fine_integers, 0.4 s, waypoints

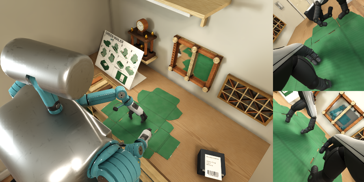R 361 -104 34, 27 4 -96, 95 15 28, 26, tips 16 19 108, 16 75 109, 7 44 74. L 446 36 17, 0 0 -100, -35 94 0, 57, tips 16 -9 125, 21 -80 125, 4 -81 125. Base. Camera -79 -398 1000, 53 44 -73, 64 -77 0
36129,-10384,3396,19145,22325,3148,2599,1593,1862,10810,1617,7542,10929,650,4380,7365,44642,3585,1726,-5563,30874,-30,5661,1613,-899,12459,2105,-8033,12532,425,-8087,12504,0,0,0

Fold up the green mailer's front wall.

30272,-7139,2414,18475,22731,3508,2912,1597,1686,10609,1571,7713,10723,650,4396,7446,44410,3878,433,-5569,30938,34,4151,1513,-1799,12459,2112,-7622,12529,425,-7887,12504,14,0,-1
